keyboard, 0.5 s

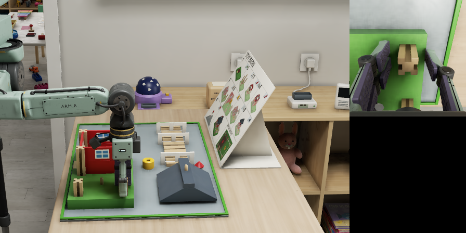R -125 753 1386, 0 100 0, 8 0 -100, 50. Base. Camera 815, 1 37 93, 100 -2 0

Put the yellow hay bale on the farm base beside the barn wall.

> d1 r52 w2 q1
